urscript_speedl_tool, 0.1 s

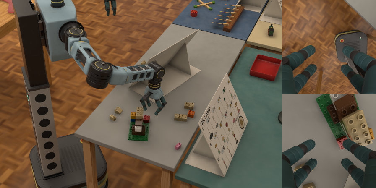R 71 1306 1577, -2 100 0, -85 -2 52, 44, tips 19 -30 131, 19 30 131, -19 30 131, -19 -30 131. L -163 1117 2221, 0 100 1, 19 1 -98, 44, tips 18 30 131, 19 -30 131, -19 -30 131, -19 30 131. Base. Camera 1429, 1 61 79, 100 -1 0

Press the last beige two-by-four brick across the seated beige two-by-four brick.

speedl(in_tool([-0.198, -0.104, 0.064, 0.03, -0.03, 1.74]), a=5) # right
rq_move(154) # right
set_thumb([0.000, 0.000, 0.000]) # right
set_index([0.000, 0.000, 0.000]) # right
set_middle([0.000, 0.000, 0.000]) # right
set_ring([0.000, 0.000, 0.000]) # right
speedl(in_tool([0.000, 0.000, 0.000, 0.00, 0.00, 0.00]), a=5) # left
rq_move(155) # left
set_thumb([0.000, 0.000, 0.000]) # left
set_index([0.000, 0.000, 0.000]) # left
set_middle([0.000, 0.000, 0.000]) # left
set_ring([0.000, 0.000, 0.000]) # left
set_base([0.000, 0.000, 0.00])
